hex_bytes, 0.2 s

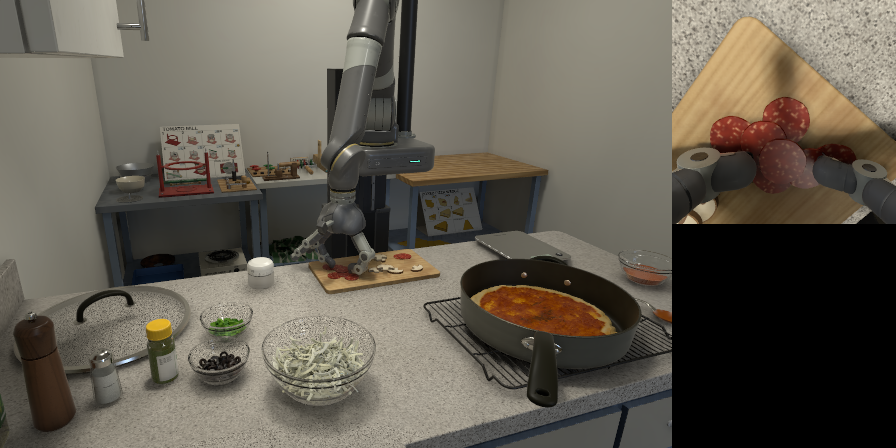R 16 485 1057, 0 100 0, -83 -1 56, 39, tips 0 -32 158, 30 125 157, 0 31 161, -30 125 157. Base. Camera 1415, 0 33 94, 100 0 0

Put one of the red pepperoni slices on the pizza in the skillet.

800800800800800800CE28008428028008008008007A57E6800800800800800800
